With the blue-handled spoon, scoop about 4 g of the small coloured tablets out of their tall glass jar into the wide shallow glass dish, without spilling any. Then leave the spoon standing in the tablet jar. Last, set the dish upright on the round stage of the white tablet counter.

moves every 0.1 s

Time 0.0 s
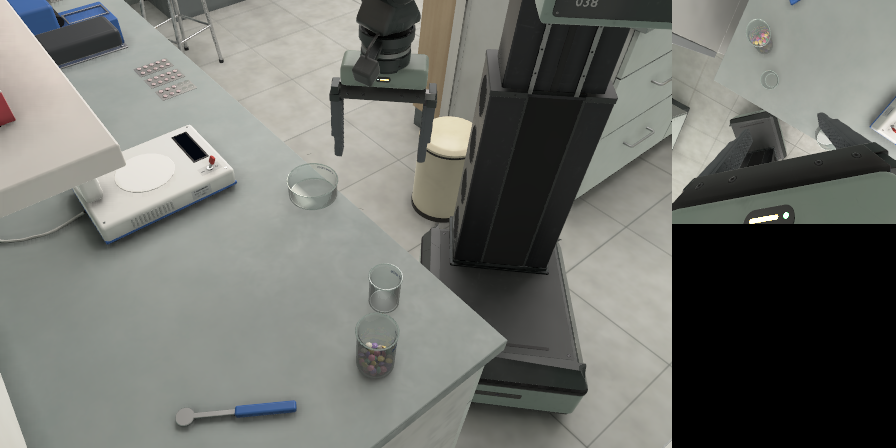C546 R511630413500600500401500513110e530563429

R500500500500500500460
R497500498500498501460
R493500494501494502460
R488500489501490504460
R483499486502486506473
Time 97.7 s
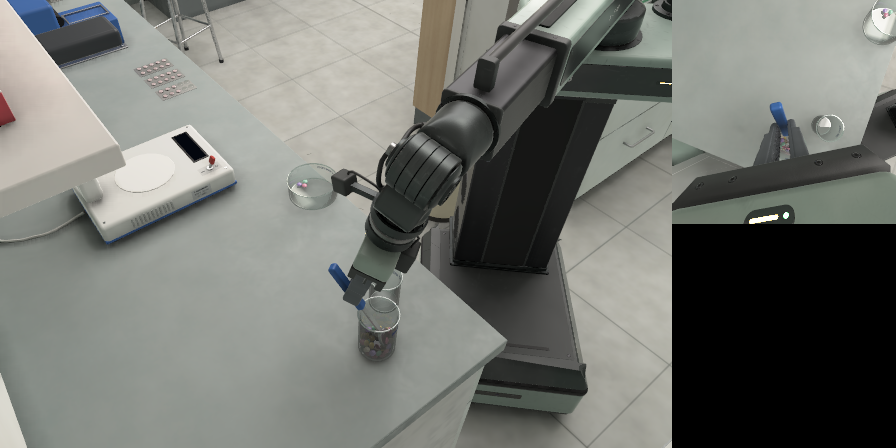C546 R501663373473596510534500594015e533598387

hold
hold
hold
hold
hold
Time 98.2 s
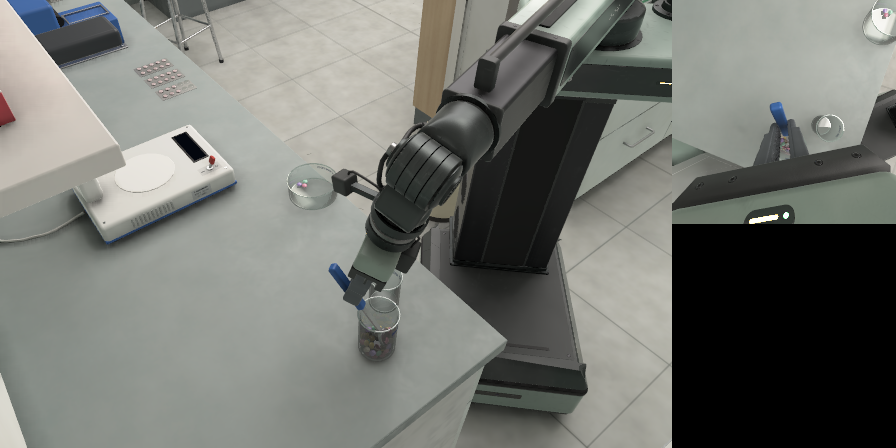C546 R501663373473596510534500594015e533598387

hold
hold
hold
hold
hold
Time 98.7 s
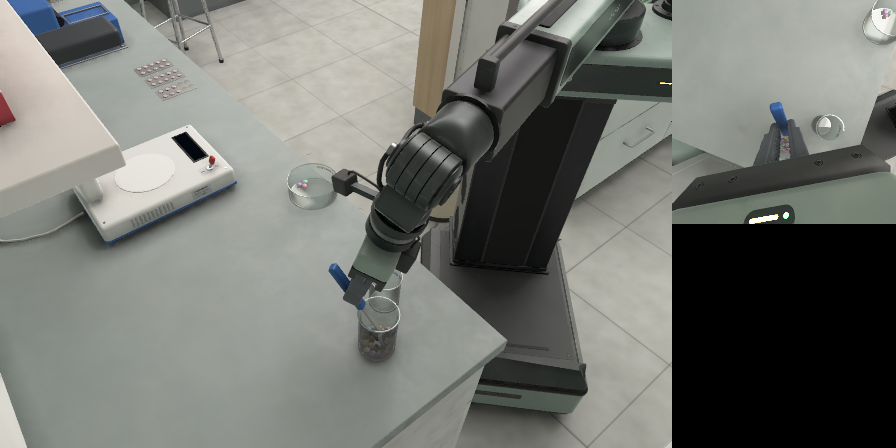C546 R501663373473596510534500594015e533598387

hold
hold
hold
hold
hold
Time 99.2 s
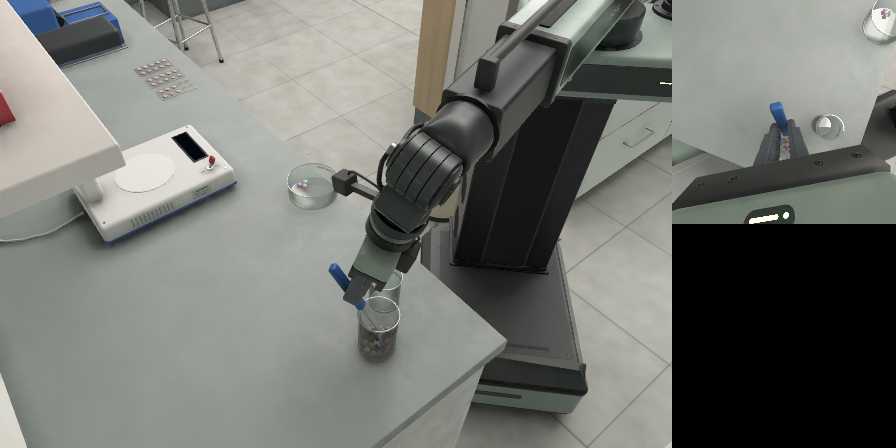C546 R501663373473596510534500594015e533598387

hold
hold
hold
hold
hold
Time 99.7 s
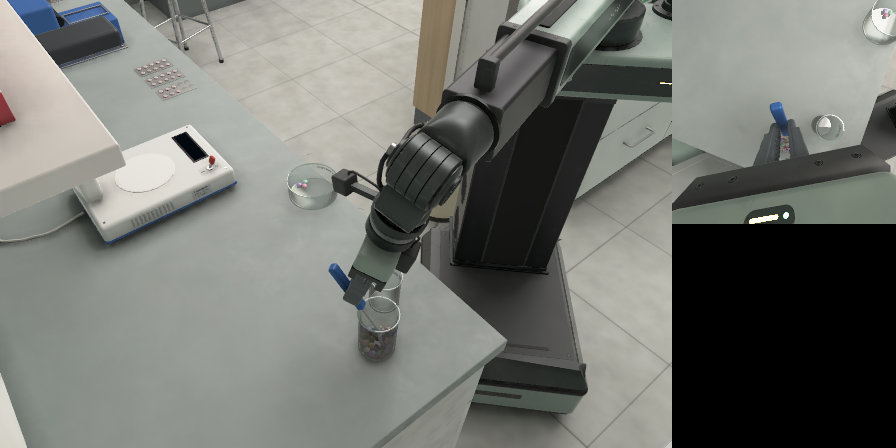C546 R501663373473596510534500594015e533598387

hold
hold
hold
hold
hold
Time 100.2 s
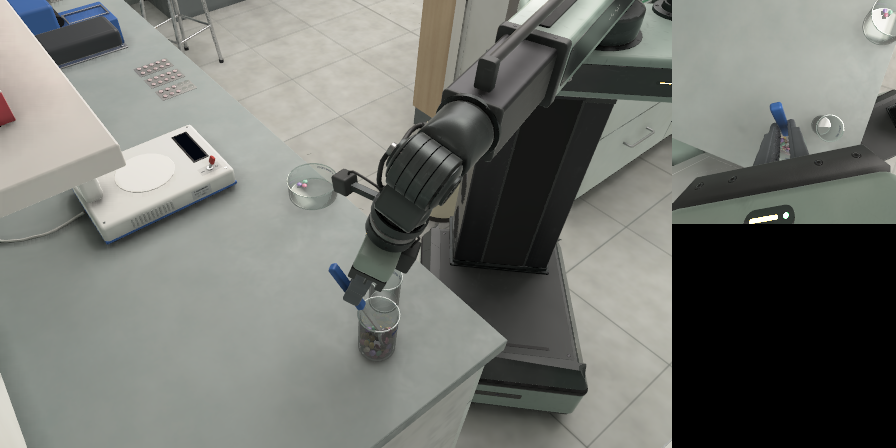C546 R501663373473596510534500594015e533598387

R500499500
R500495500e500496500
R500491500e500492500
R500492500e500492500
hold
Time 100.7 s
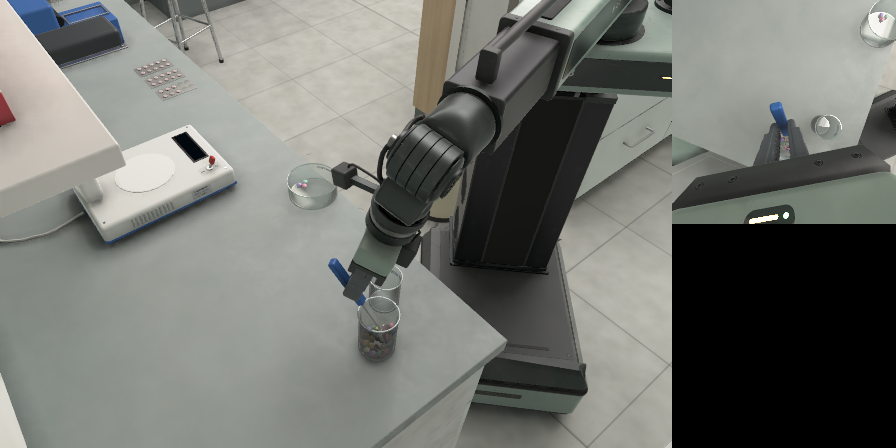C546 R501660373473596510534500594015e533596387

hold
hold
hold
hold
R497502501499500496500
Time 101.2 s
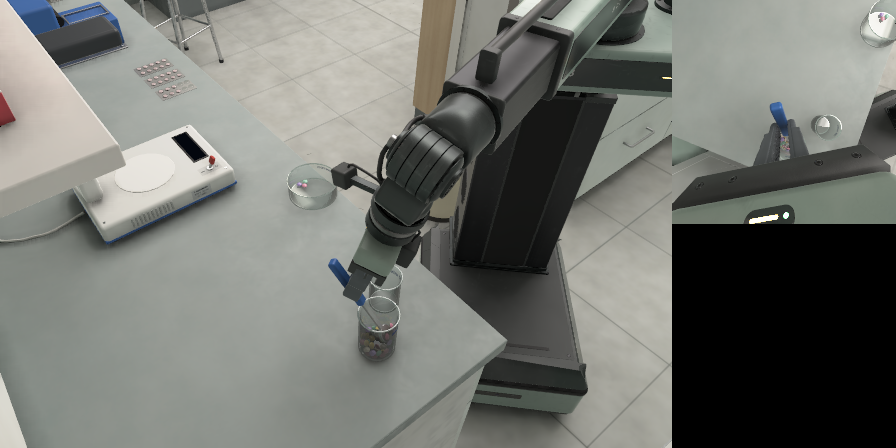C546 R501660373474596510534500594015e533596387

R494504503497500492500
R493505503496500491500
R493504503497500491500
R493503503497500491500
R493502502497500491500
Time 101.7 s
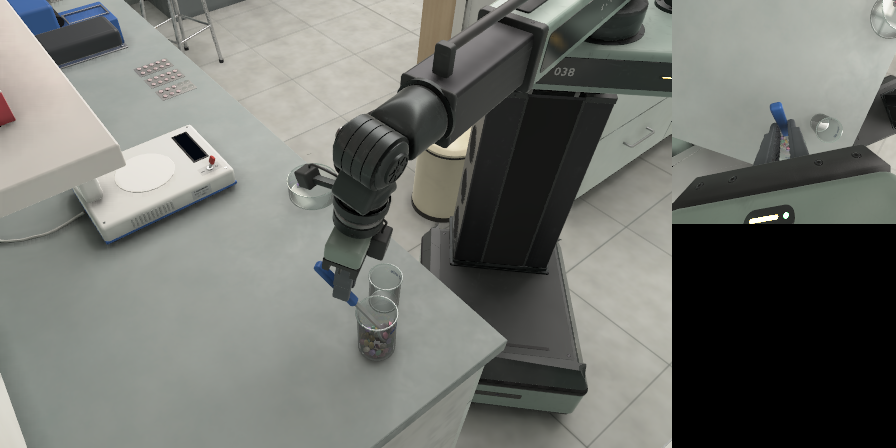C546 R497662374489599504534500594015e521596391

R495502502497500492500
R496501502497500493500
hold
hold
hold
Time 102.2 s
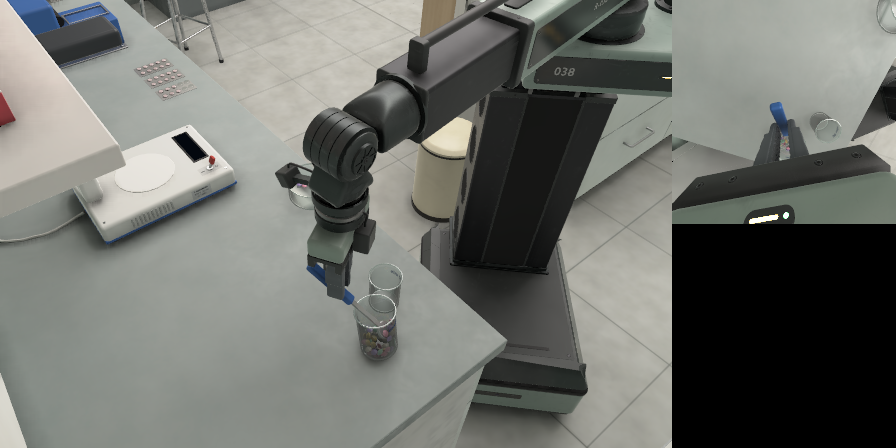C546 R495663375498600501534500594015e513596393

hold
hold
hold
hold
hold
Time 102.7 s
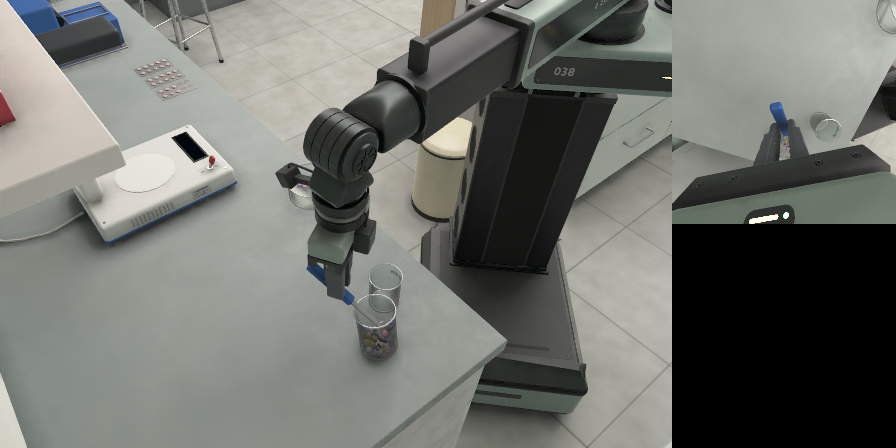C546 R495663375498600501534500594015e513596393

hold
hold
hold
hold
hold
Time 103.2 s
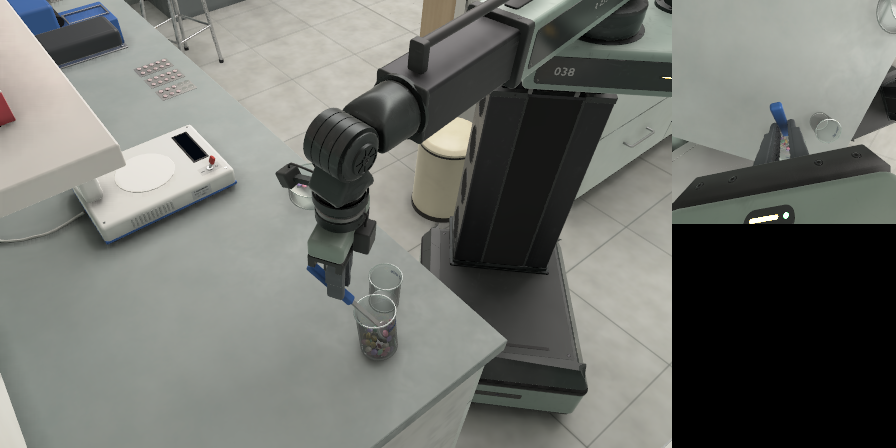C546 R495663375498600501534500594015e513596393

hold
hold
hold
hold
hold
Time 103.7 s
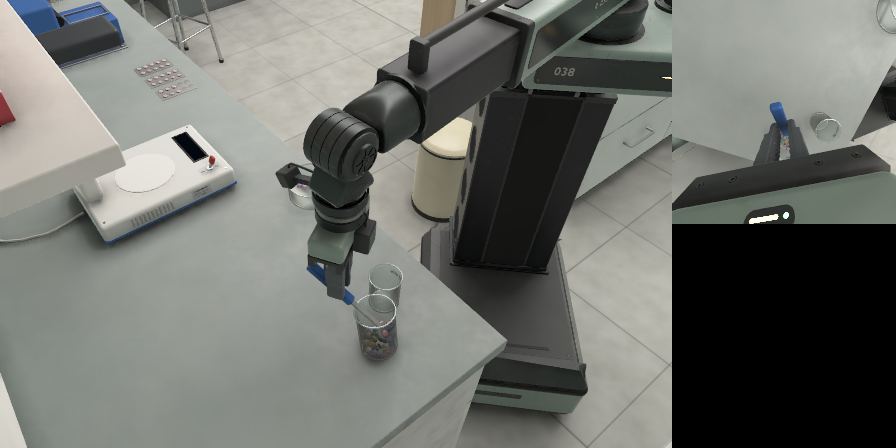C546 R495663375498600501534500594015e513596393

hold
hold
hold
hold
hold
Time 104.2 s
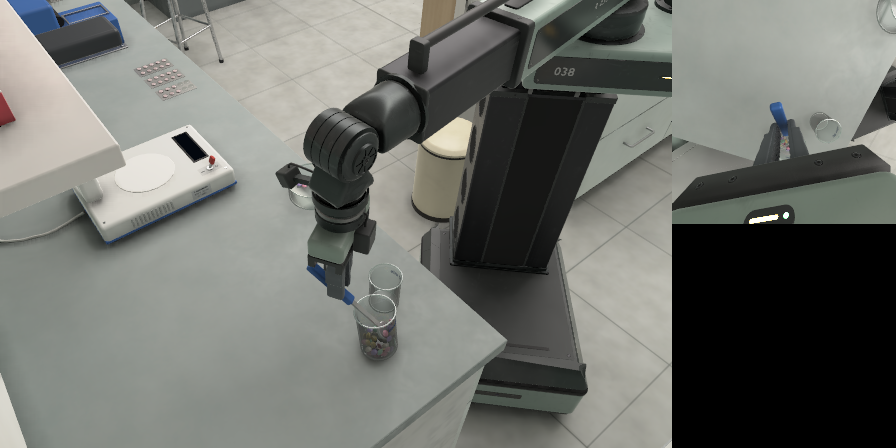C546 R495663375498600501534500594015e513596393

hold
hold
hold
hold
hold
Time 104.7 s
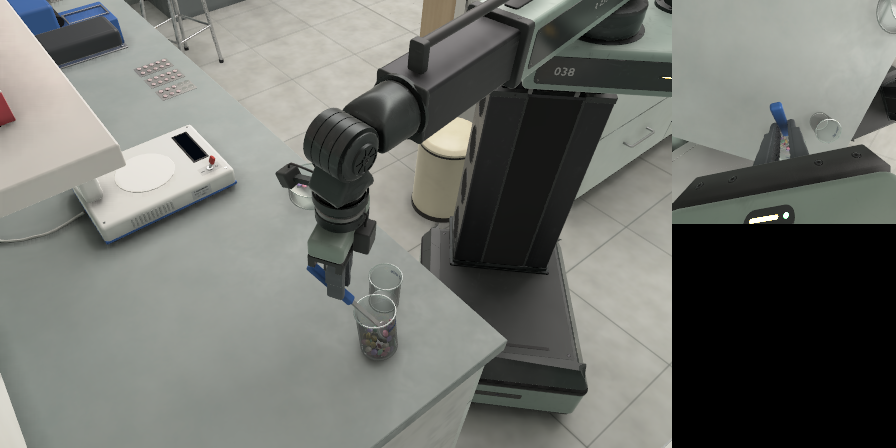C546 R495663375498600501534500594015e513596393

hold
R498500500499500496500
R496500501497500493500
R495499502497500491500
R495498503497500491500
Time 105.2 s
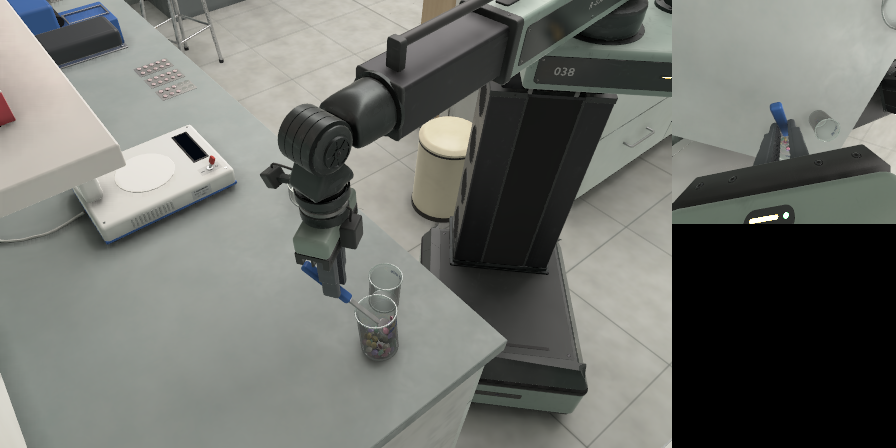C546 R494663376507600498534500594015e507596395

R495498502497500492500
R496497502497500492500
R497497501497500493500
R497497501498500495500
R498499501499500497500
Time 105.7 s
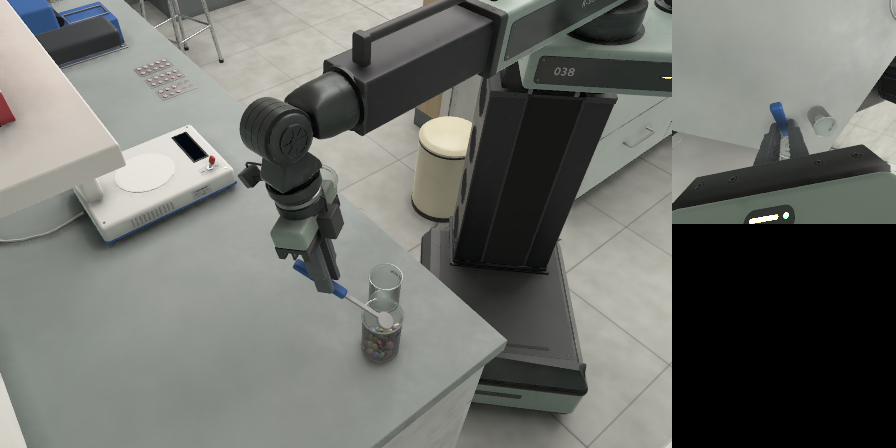C546 R491661377521597493534500594015e497596398

hold
hold
hold
hold
hold
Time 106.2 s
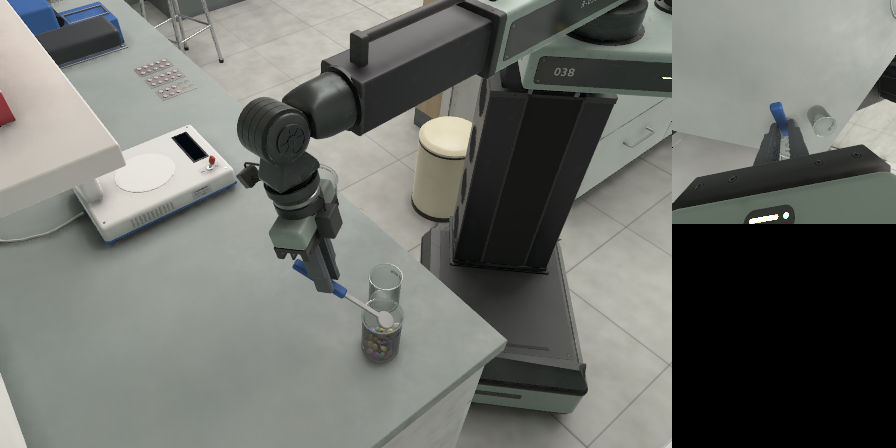C546 R491661377522597492534500594015e496596398

hold
hold
hold
R500497500
R500492500e501493500
R500489500e501489500
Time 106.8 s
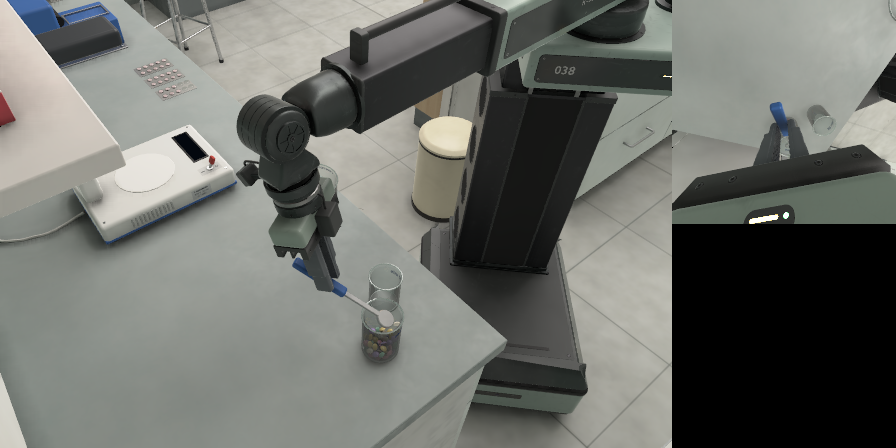C546 R491660377522597492534500594015e496594398

R500490500e501490500
hold
hold
hold
hold
R502501501501502503500
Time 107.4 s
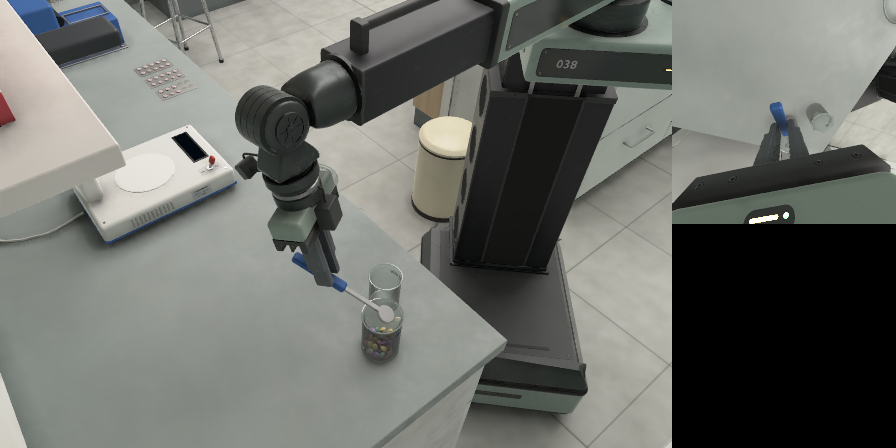C546 R491657377522597492534500594015e496592398

R503502502502505506500
R505503503504507509500
R507503503505509511500
R508503503506511511500
R510501503506511511500
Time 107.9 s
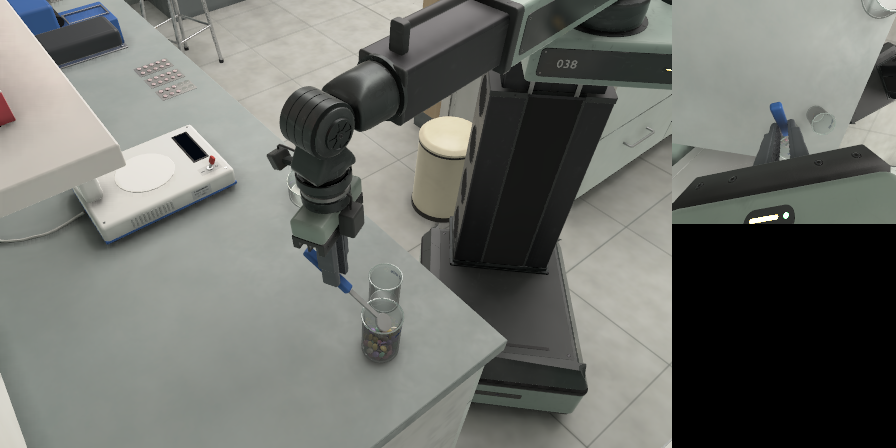C546 R495659378504600498548500588015e509592397

R510500502506511511500
R510498500507511511500
R510496499508510510500
R510495499508510510500
R510494499509510510500
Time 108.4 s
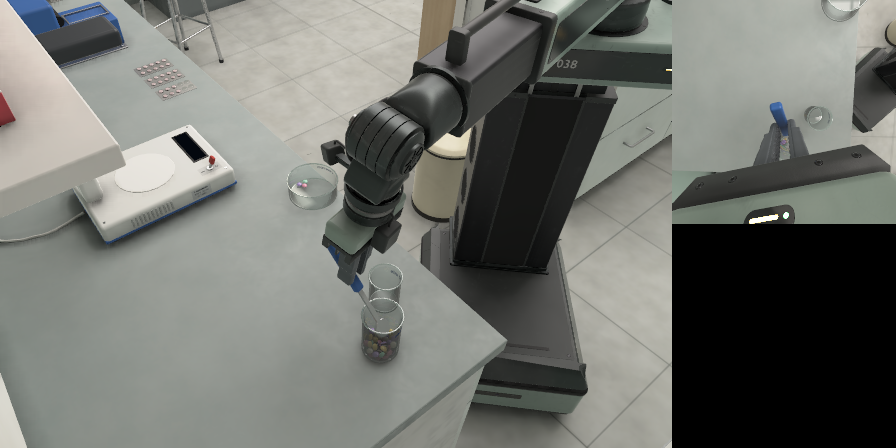C546 R500657378485598512565500576015e526592390

R510492498509511510500
R509491497510511509500
R508489496510510508500
R508488496510510508500
R508486496510510508500
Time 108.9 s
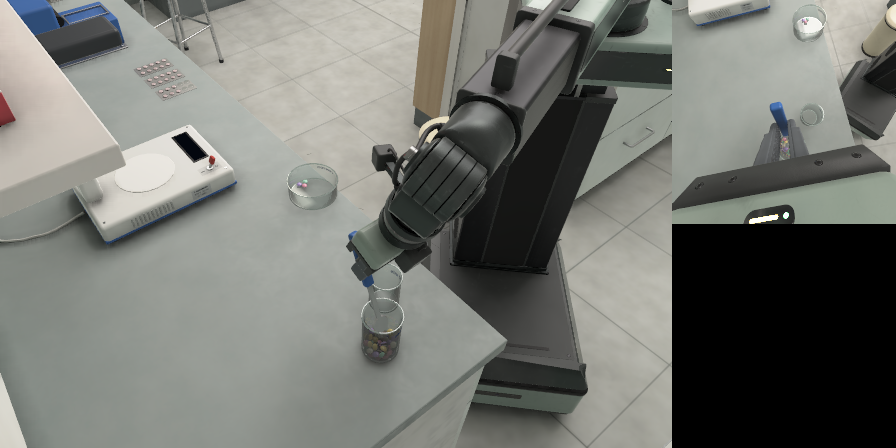C546 R505652377473590534579500562015e536592375

R507485496511510507500
R506484496511510506500
R505486496509508505500
R503490498506506504500
R501494499503503502500
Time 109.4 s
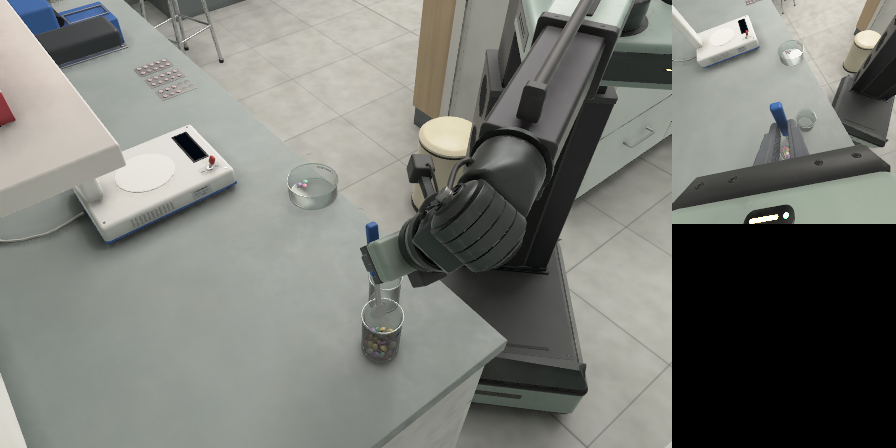C546 R508645375471580553588500548015e539592361

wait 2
R500500500500500500500
hold
R500505500e500505500
R500513500e500513500
R500520500e499519501
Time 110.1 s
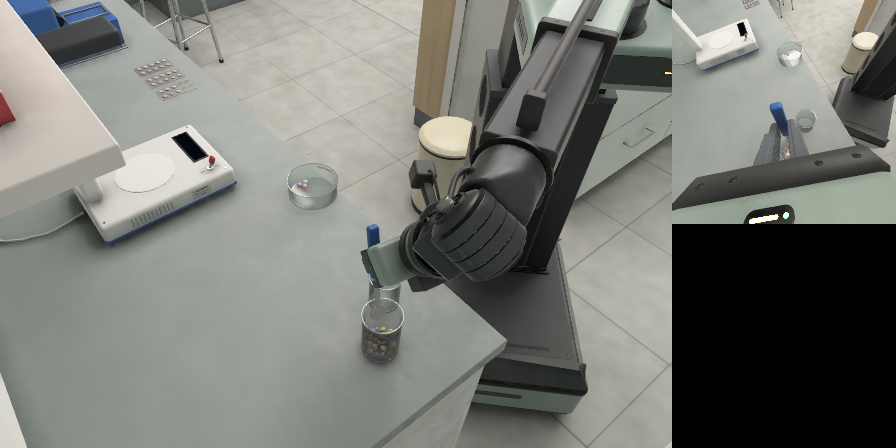C546 R508647375471579554588500547015e539594360

R500525500e499521502
R500528500e498522504
R500527500e499522502
R501524500e500521500
R501518500e501521497
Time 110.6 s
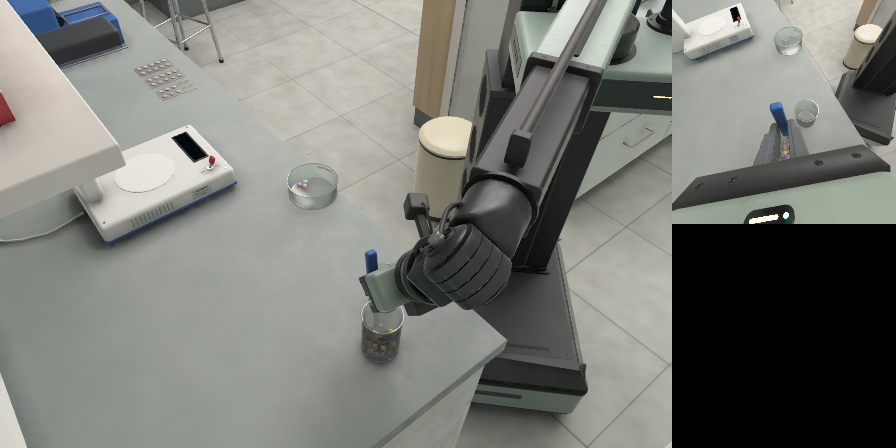C546 R508660375471580553588500547015e539607361

R500509500e501512497
hold
hold
hold
hold
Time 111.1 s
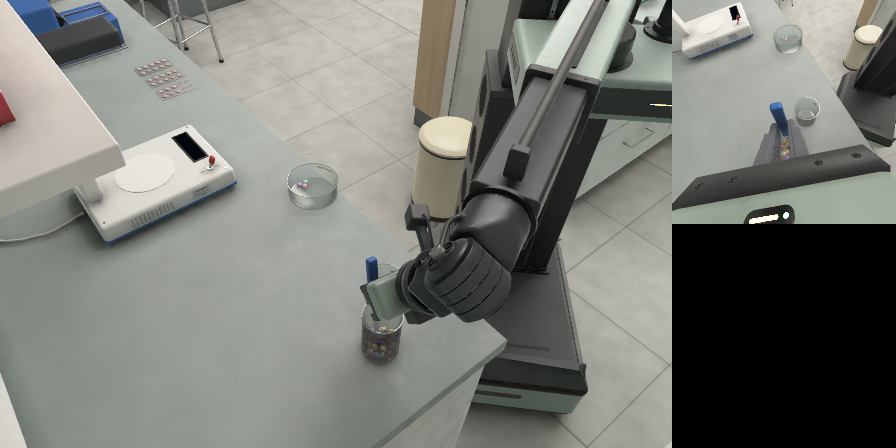C546 R508663375471579554588500547015e539610360

hold
R500498500
R500497500
R500497500
hold
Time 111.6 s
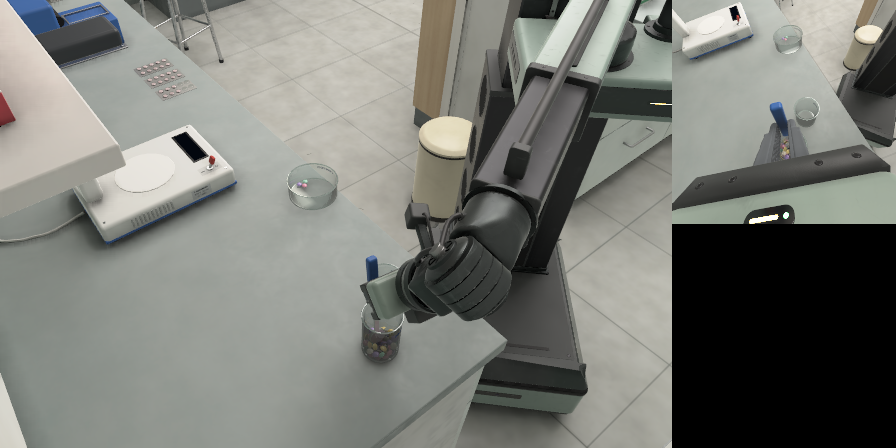C546 R508662375471579554588500547015e539609360

hold
hold
hold
hold
R500502499499500499500
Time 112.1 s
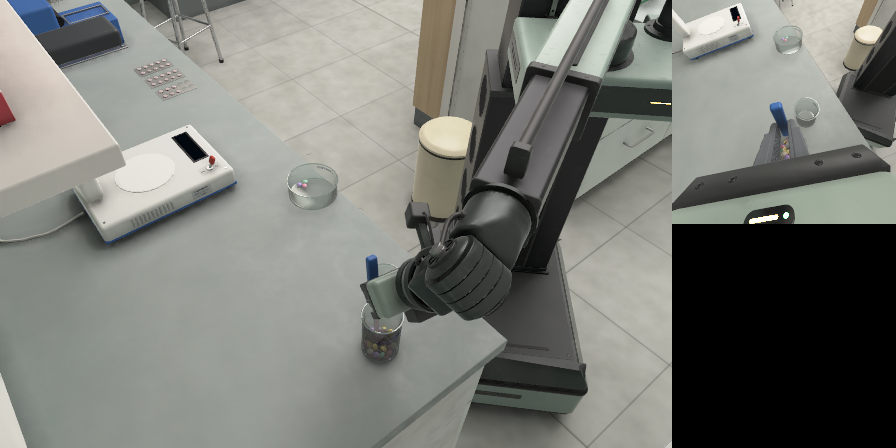C546 R508662375471579554588500547015e539609360

R501504497498501499500
R501503498498501499500
hold
hold
hold
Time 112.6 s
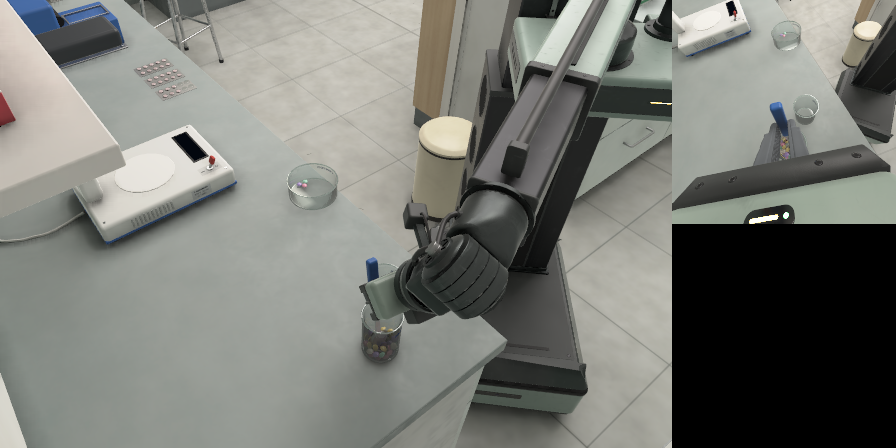C546 R508663374473580553589500547015e539609361

hold
R500498500
R500497500
hold
hold
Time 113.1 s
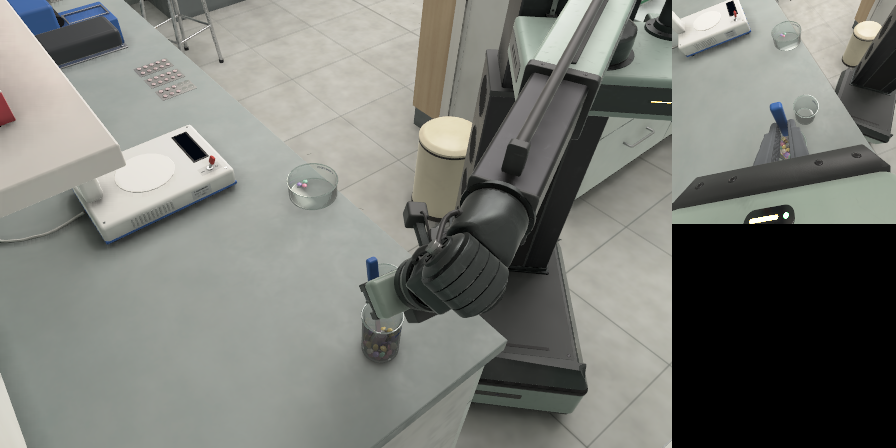C546 R508662374473581553589500547015e539608361

hold
R500498500
hold
R500500499
R500502499499499499500
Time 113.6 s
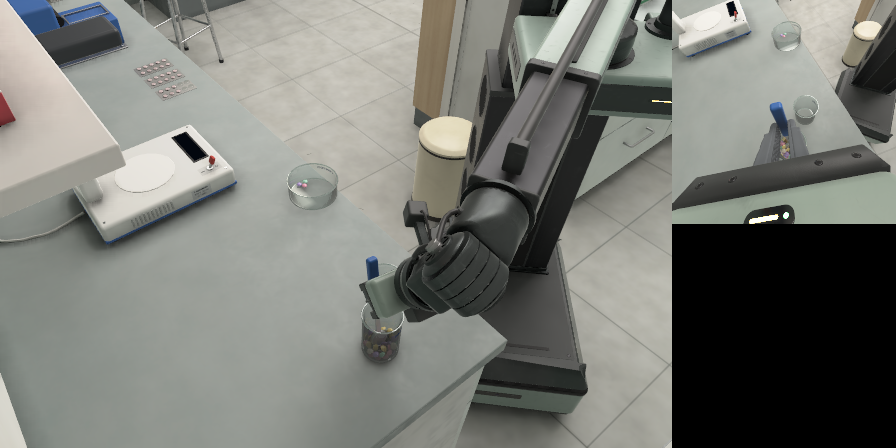C546 R508662374473581552589500547015e539608361

R500503500
R500501500499500500500
hold
R500500500
hold
